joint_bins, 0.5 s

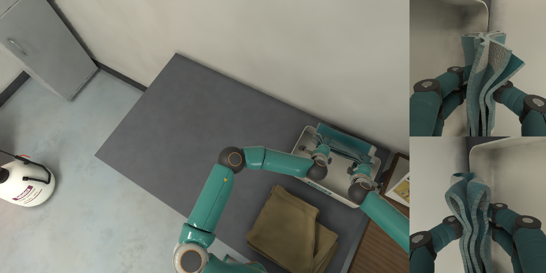R joints 127 53 -111 93 49 -50 -85, 717 -133 110, 77 -1 -64, -64 1 -77, 5, tips 0 -16 147, 12 6 147, -12 6 147. L joints 119 38 -94 83 -132 63 88, 716 20 109, 76 0 -65, 65 0 76, 6, tips 0 16 147, 12 -7 147, -12 -7 147. Torso joints 395. Base. Camera 178 138 1170, 28 29 -92, 53 -84 -10

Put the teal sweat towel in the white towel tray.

122 129 127 138 119 123 138 0 128 128 128 128 128 128 128 128 128 122 129 127 138 121 132 137 0 128 128 128 128 128 128 128 128 128 128 128 128 128
